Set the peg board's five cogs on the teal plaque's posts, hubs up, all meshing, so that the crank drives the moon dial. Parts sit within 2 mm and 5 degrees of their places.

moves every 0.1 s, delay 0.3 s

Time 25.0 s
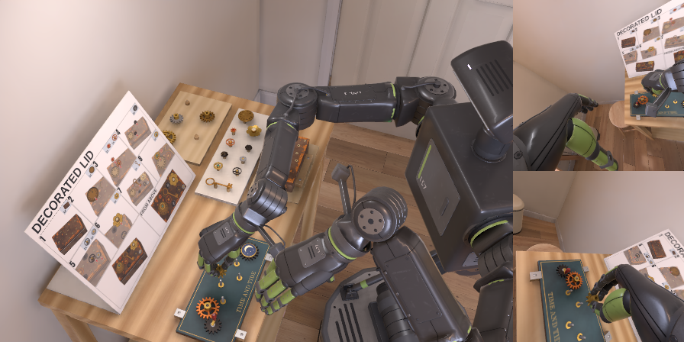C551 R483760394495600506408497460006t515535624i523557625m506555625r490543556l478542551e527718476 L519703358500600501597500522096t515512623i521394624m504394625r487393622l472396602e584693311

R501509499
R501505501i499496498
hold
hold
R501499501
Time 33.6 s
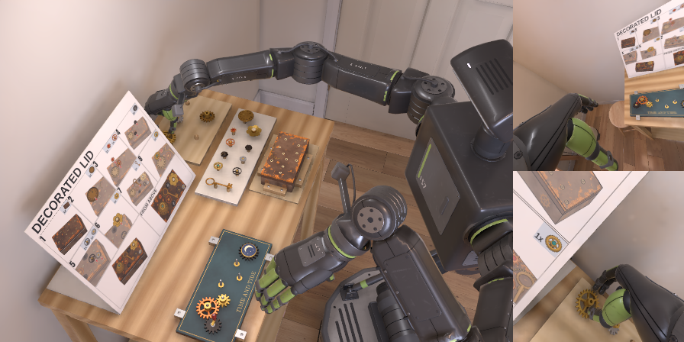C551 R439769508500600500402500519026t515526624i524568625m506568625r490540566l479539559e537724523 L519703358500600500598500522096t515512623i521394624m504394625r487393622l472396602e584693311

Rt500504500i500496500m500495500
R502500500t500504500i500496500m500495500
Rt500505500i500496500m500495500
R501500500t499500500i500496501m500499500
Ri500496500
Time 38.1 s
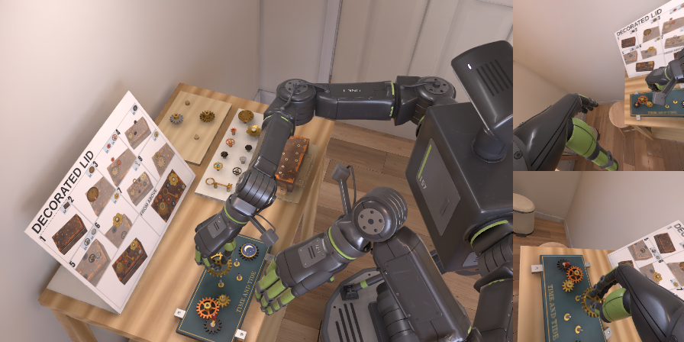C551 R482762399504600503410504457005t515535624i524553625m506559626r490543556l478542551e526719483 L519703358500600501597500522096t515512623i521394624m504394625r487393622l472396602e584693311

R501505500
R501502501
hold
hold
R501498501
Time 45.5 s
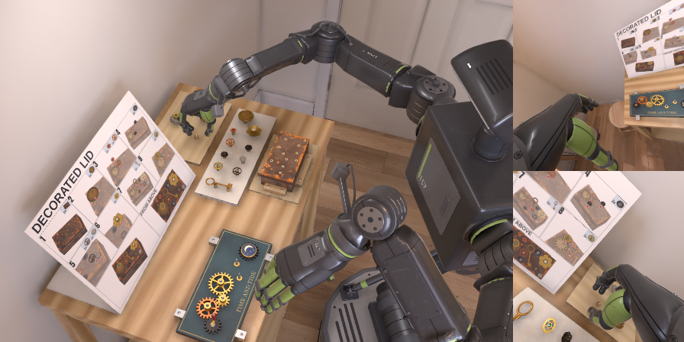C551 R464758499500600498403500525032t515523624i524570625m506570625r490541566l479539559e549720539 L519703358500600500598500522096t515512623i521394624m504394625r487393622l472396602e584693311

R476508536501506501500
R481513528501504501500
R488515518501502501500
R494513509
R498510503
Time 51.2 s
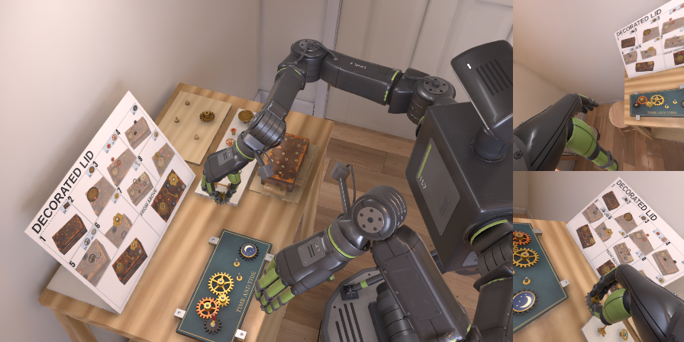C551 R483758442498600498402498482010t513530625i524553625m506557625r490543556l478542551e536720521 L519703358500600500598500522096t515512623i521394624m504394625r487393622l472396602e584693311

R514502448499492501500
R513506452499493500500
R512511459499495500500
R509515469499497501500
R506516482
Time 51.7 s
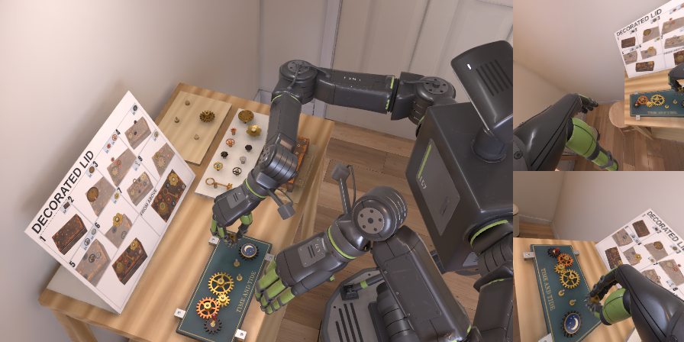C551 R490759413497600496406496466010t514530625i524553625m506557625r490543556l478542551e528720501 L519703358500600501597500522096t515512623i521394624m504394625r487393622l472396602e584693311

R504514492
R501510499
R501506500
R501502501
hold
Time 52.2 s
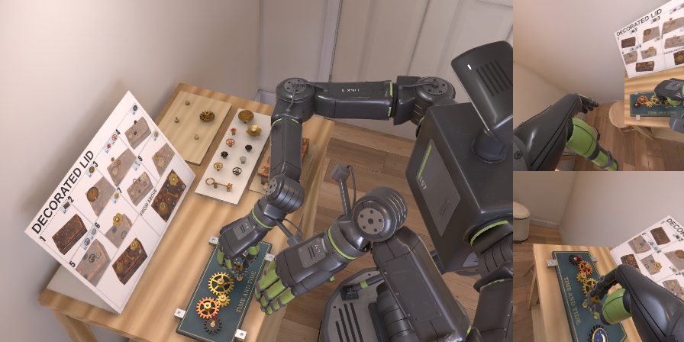C551 R493767401497600496407496463010t514530625i524553625m506557625r490543556l478542551e527724489 L519703358500600501598500522096t515512623i521394624m504394625r487393622l472396602e584693311

hold
Rt505516495
hold
hold
R500499502
R500500503
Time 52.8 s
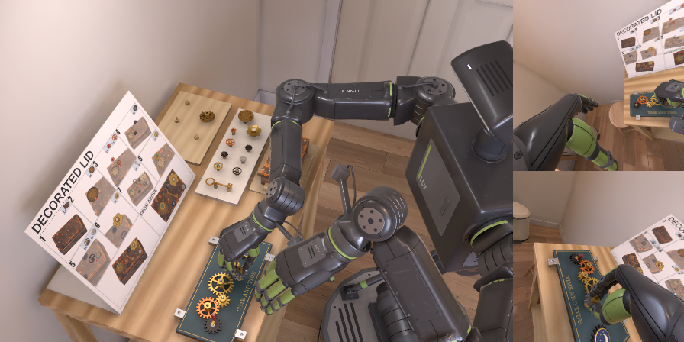C551 R493768401497600495407496463010t514530625i524553625m506557625r490543556l478542551e527725489 L519703358500600501598500522096t515512623i521394624m504394625r487393622l472396602e584693311

hold
R501499502
hold
hold
R501499501501499500500
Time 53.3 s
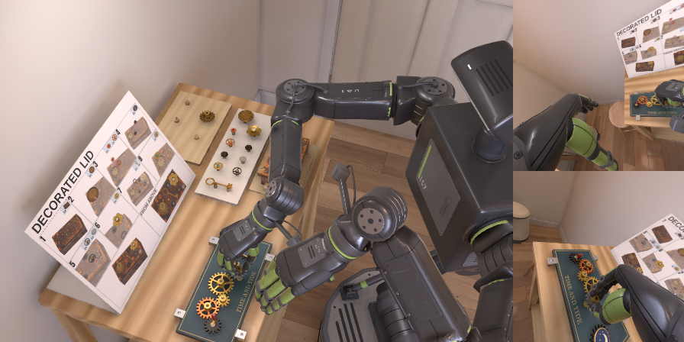C551 R493768401497600495407496463010t515530625i524554625m506557625r490543556l478542551e527725489 L519703358500600501598500522096t515512623i521394624m504394625r487393622l472396602e584693311

R502500500
R502502500501499501500
R502504501
R501504501
R501505501
R501505501t502516495
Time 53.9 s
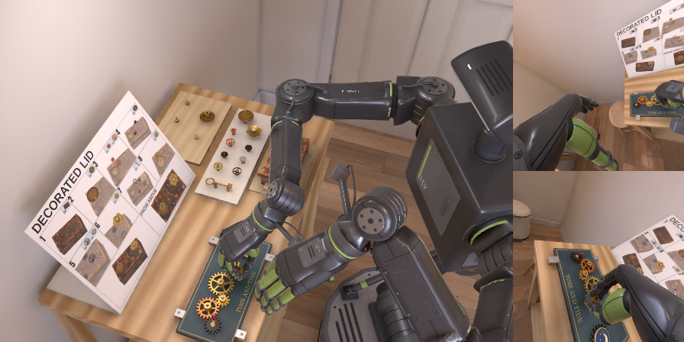C551 R493769401496600497408495462010t515530625i524554625m506557625r490543556l478542551e527725489 L519703358500600501598500522096t515512623i521394624m504394625r487393622l472396602e584693311

R501505501t501516495m500493497
R501505501
R501506501
R501506501t501512497i498492498
R502505501
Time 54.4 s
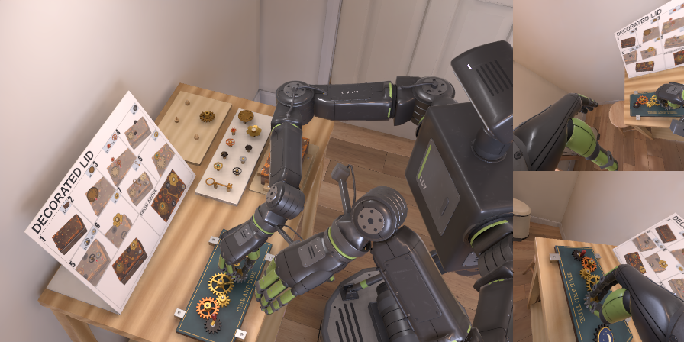C551 R493772401496600497408495462005t515534624i524553625m506556625r490543556l478542551e527726489 L519703358500600501598500522096t515512623i521394624m504394625r487393622l472396602e584693311

R502504501
R502503502
hold
R501499501i497492496m499491496
hold
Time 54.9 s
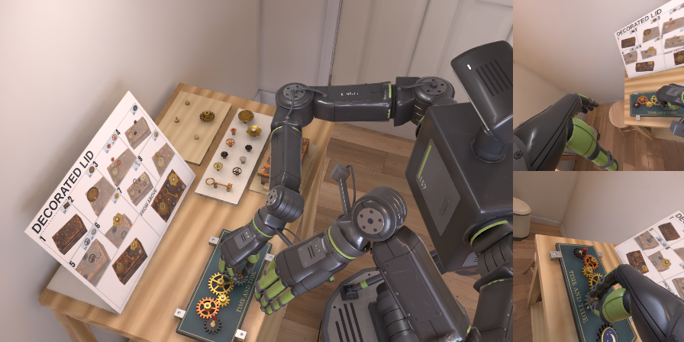C551 R493775401496600497408495462005t515535624i524553626m507556625r490543556l478542551e527728489 L519703358500600501598500522096t515512623i521394624m504394625r487393622l472396602e584693311

hold
hold
hold
hold
R501498502500497500500t501507498i499495498m500495498
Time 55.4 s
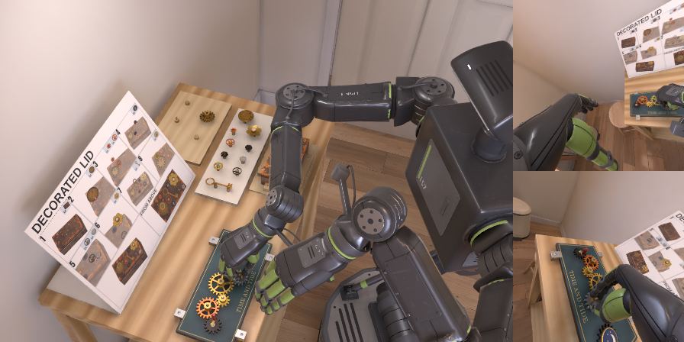C551 R493775401496600497408495462005t515535624i524553625m506556625r490543556l478542551e527728489 L519703358500600501598500522096t515512623i521394624m504394625r487393622l472396602e584693311

R501497502500494500500t500501500i500499500m500499500
R501497502500495500500t500498500i500502500m500502500
R501496502t500496500i500503500m500504500
R501490501t500492500i500509499m500508499r500499501l500499501
R501482502t500490500i501516499m500513499r500500503l500498504
R500476504t500494500i499513500m500509500r500499504l500499503
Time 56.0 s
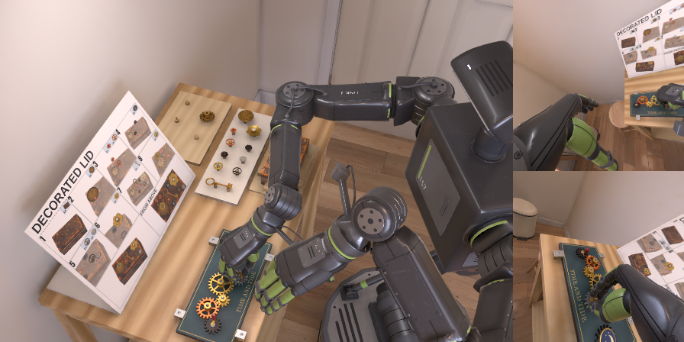C551 R493774401497600497410496456008t515534624i524555626m507558626r490543556l478542551e527727490 L519703358500600501598500522096t515512623i521394624m504394625r487393622l472396602e584693311

R498473509500501500500t500497500i499507500l501498503
R497475519500503500500i499500500r500497504l501499504
R495479530500504500500i500499500r500498504
R493484540500505500500l500501503
R491488548500507500500r500500502l500500502
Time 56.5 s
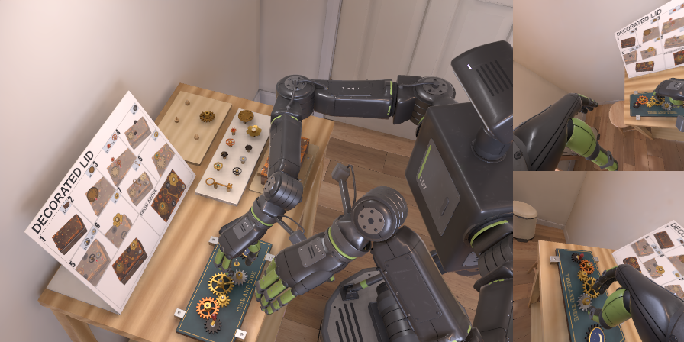C551 R493765403497600497410496457031t515524624i524571625m507570625r490542560l478540555e527723491 L519703358500600501598500522096t515512623i521394624m504394625r487393622l472396602e584693311

R491493552500508499500r500500502
R490496553501509499500
R490498554501510499500
R490498553501510499500
R490499554500511499500
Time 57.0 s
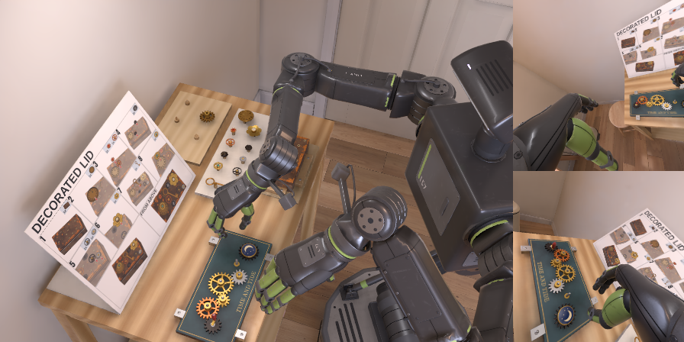C551 R489758424496600497406496467032t515524624i524570625m507570625r490540565l478539559e531719508 L519703358500600501598500522096t515512623i521394624m504394625r487393622l472396602e584693311

R490499554500511500500
R491499554501512500500
R491499553501512499500
R490499552501511499500
R489499554501511499500
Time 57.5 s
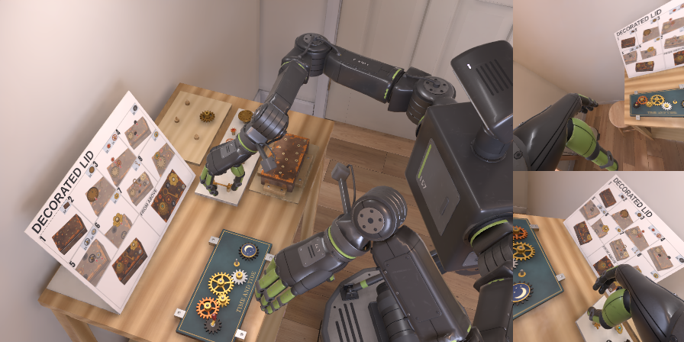C551 R483757453497600498401497486032t515524624i524570625m507570625r490540566l478539560e540719527 L519703358500600501598500522096t515512623i521394624m504394625r487393622l472396602e584693311

R490498552500511500500
R490498553500511500500
R491499553501511499500
R490499553501510499500
R490499552500510500500
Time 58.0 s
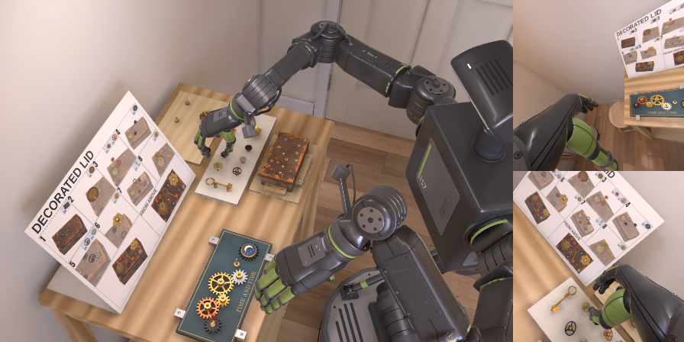C551 R477757481498600499400498507032t515524624i524570625m507570625r490540566l478539560e550719540 L519703358500600501598500522096t515512623i521394624m504394625r487393622l472396602e584693311

R490499553500509500500
R491502552501508500500
R491505549501507500500
R493510541501505500500
R495514531500503500500
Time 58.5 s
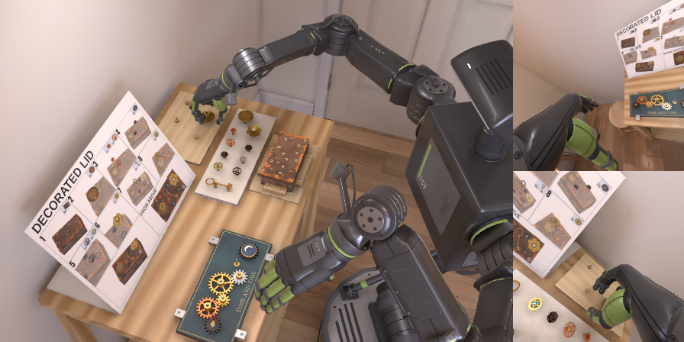C551 R472757510500600500403500525032t515524624i524570625m507570625r490540566l478539560e559720547 L519703358500600501598500522096t515512623i521394624m504394625r487393622l472396602e584693311

R497515519
R499513508
R501509502501500501500
R501505500
R501501499
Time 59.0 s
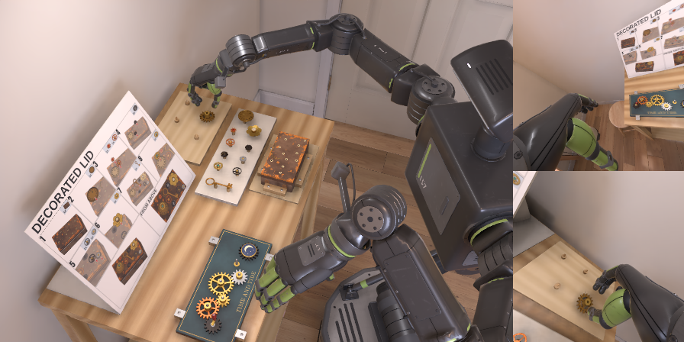C551 R468764530501600500406501533032t515524624i524570625m507570625r490540566l478539560e562722550 L519703358500600500598500522096t515512623i521394624m504394625r487393622l472396602e584693311

hold
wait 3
R501498498
hold
R501498498
hold
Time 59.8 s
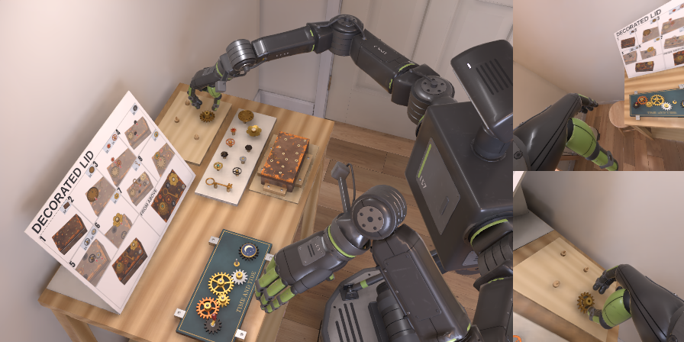C551 R468767530500600501406500533032t515524624i524570625m507570625r490540566l478539560e563723550 L519703358500600500598500522096t515512623i521394624m504394625r487393622l472396602e584693311

hold
R501505499t500504500i500496500m500495500
R501511499t500505500
R501514500i500495500m500495500
R501513500t500504500i500495500m500495500
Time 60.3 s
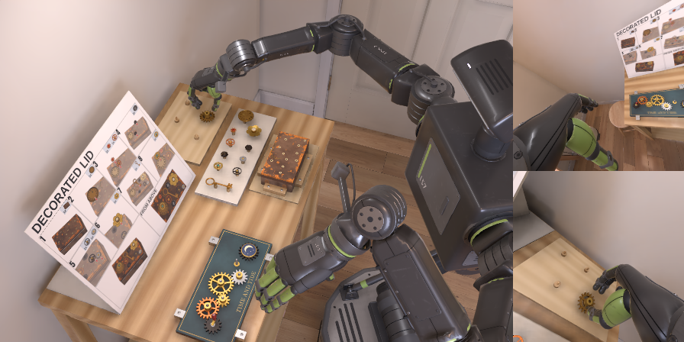C551 R468767530500600500406500533031t515524624i524570625m507570625r490540566l478539560e563722550 L519703358500600500598500522096t515512623i521394624m504394625r487393622l472396602e584693311

R501509499t500504500i500495500m500495500
R501504499t500504500i500495500m500495500
Rt500504500i500495500m500495500
Rt500504500i500495500m500495500
Rt499500500i500500499m500494500
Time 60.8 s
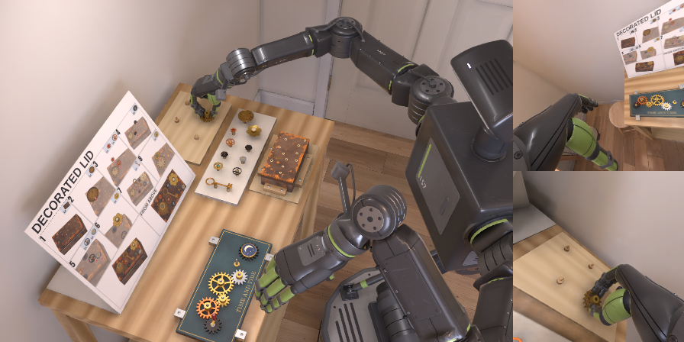C551 R468774530500600501406500533016t515531624i524562625m507561625r490540566l478539560e563724550 L519703358500600500598500522096t515512623i521394624m504394625r487393622l472396602e584693311

Rt500499500m500494500
Rt500505499i499496499m500498499
Rt501512497i499493499m499498498r500501498l501501498
Rt501514496m499497497r500500497
Ri499495498m499495497r500500497l501500497
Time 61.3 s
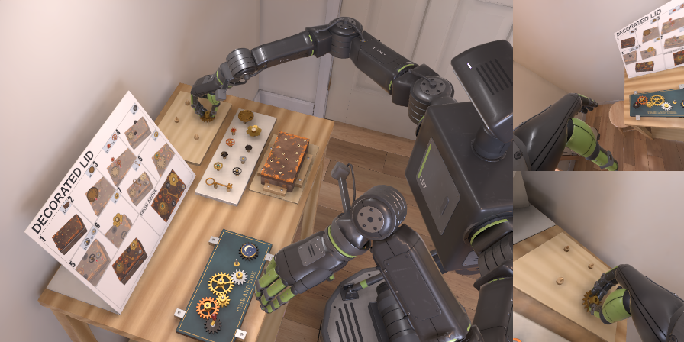C551 R468773530500600501406499533012t515531625i524560625m507555626r490540566l478539560e563724550 L519703358500600500598500522096t515512623i521394624m504394625r487393622l472396602e584693311

Rt501512496i499495498m500493497r500500497l500500498
Rt501512496i499494498r500500497l500500498
R501497500t500513496r500500497l501500498
R501490499r500500497l501501498
R501481498
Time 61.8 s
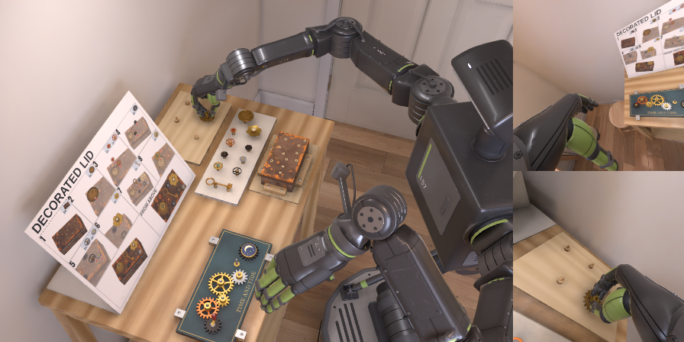C551 R468774530500600501406500533006t516535624i523556625m506556625r490540562l479540556e563724550 L519703358500600500598500522096t515512623i521394624m504394625r487393622l472396602e584693311

R502475494500499500500m499493497r500501498l500500498
R503473488500498500500e497490499
R505476479500497500500r500501498l500500498
R507481470500497500500
R508485459500495500500
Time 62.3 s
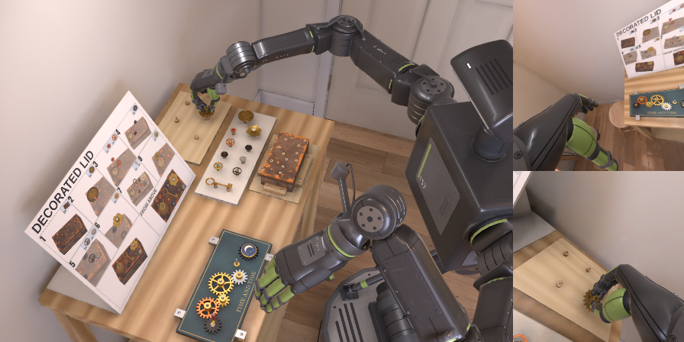C551 R468766528500600500405500532006t516535624i524556625m506556625r490540558l479540553e562723550 L519703358500600500598500522096t515512623i521394624m504394625r487393622l472396602e584693311

R510488452500493500500i498493498r499501499l500501499
R511493448500492500500
R512496447500492500500
R512498447500491499500
R512498446500490499500
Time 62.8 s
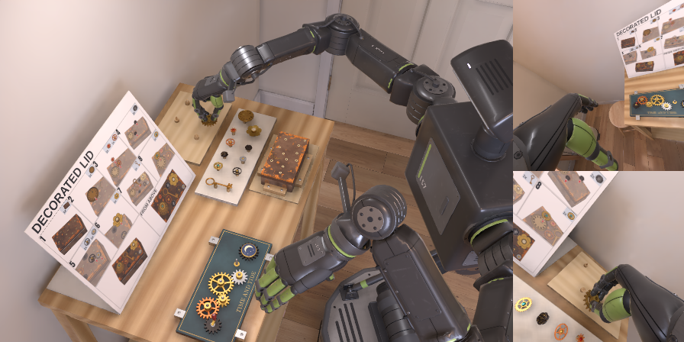C551 R472758508500600500403500523005t516535624i523556625m505556625r490542556l478541551e559720547 L519703358500600500598500522096t515512623i521394624m504394625r487393622l472396602e584693311

R511498446500490500500
R511499446499489500500
R512499447499489499500e479497478
R512499447500490499500t499512496i499493497r500501500l500501500e480496475
R511498447500490500500e480498474
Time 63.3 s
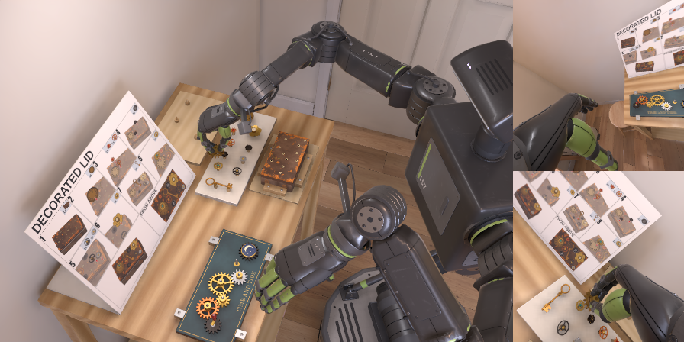C551 R477758480500600501400500506005t516535624i523556625m505556625r490542556l478541551e550720539 L519703358500600500598500522096t515512623i521394624m504394625r487393622l472396602e584693311

R512499446499490500500e480500471
R512498447499490500500e481498469
R511499448500490500500
R511500447500491500500
R512500447499492500500
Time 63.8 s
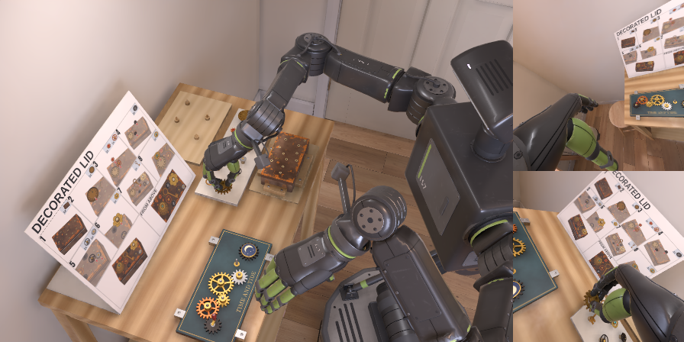C551 R483758451501600500401501487005t515535624i524555625m505556625r490543556l478542551e539719526 L519703358500600500598500522096t515512623i521394624m504394625r487393622l472396602e584693311

R512502448499493500500
R511506451500494500500
R509511460500495501500
R507515469
R505516482499499500500
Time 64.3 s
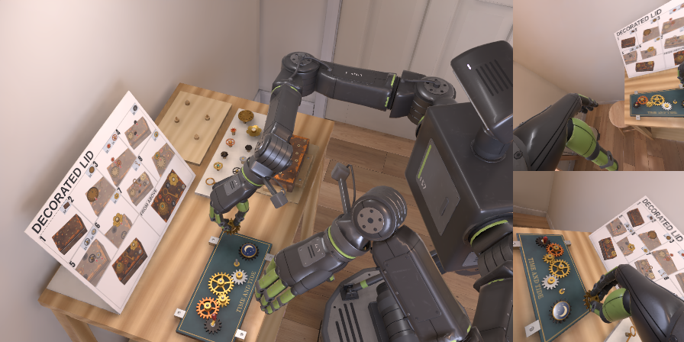C551 R488759422501600500404501472005t515535624i524555625m505556625r490543556l478542551e530718506 L519703358500600501598500522096t515512623i521394624m504394625r487393622l472396602e584693311

R503514492
R501509499t498512496
R501505501
R501502501
hold
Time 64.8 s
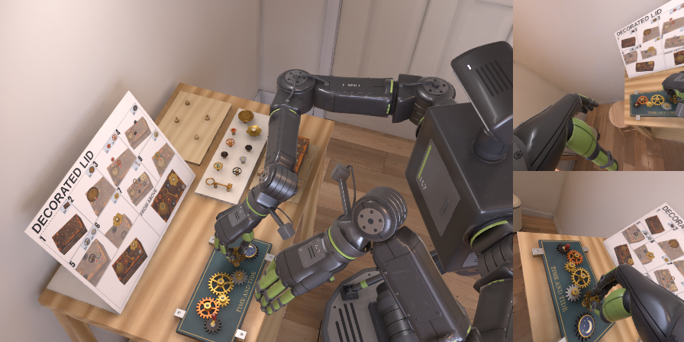C551 R491767410501600500405501468005t515535624i524555625m505556625r490543556l478542551e527722494 L519703358500600501598500522096t515512623i521394624m504394625r487393622l472396602e584693311

hold
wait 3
R501499503
hold
hold
hold
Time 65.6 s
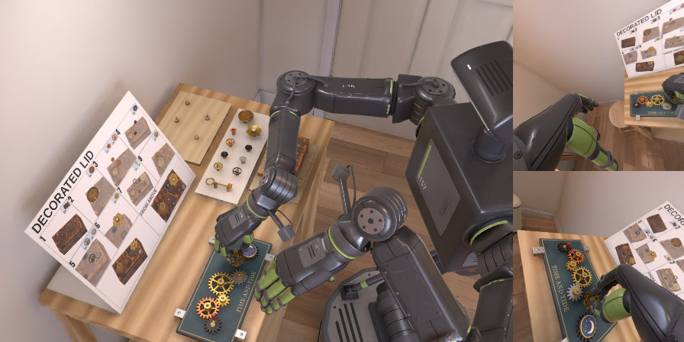C551 R491768410501600500405501468005t514535624i524555625m505556625r490543556l478542551e527723494 L519703358500600501598500522096t515512623i521394624m504394625r487393622l472396602e584693311

R501500501499496501500
R502502501498490501500
R502503502499490501500
R501504502499495501500
R501505501
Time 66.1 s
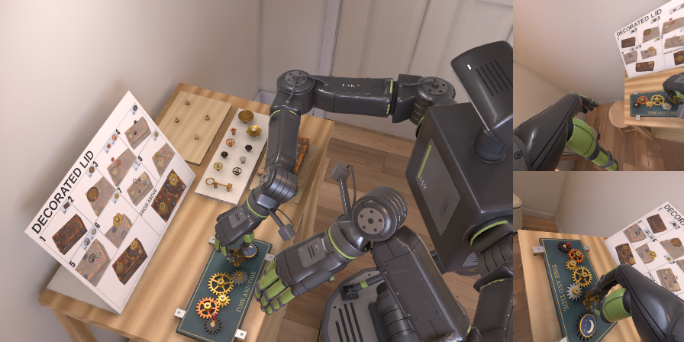C551 R491768410501600500406500466005t514535624i524555625m505556625r490543556l478542551e527723495 L519703358500600501598500522096t515512623i521394624m504394625r487393622l472396602e584693311

R501505501t500512496i498493497
R501505501
R501505501
R501505501
R501505501
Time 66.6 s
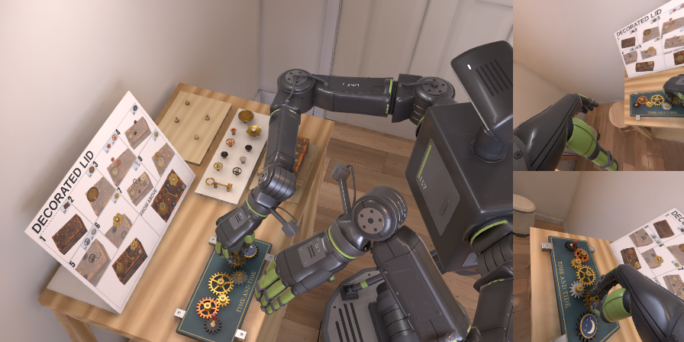C551 R491771410499600498409499458005t514535624i524555625m505556625r490543556l478542551e528725498 L519703358500600501598500522096t515512623i521394624m504394625r487393622l472396602e584693311

R500505502
R500505502
R501504502
R501503502
hold
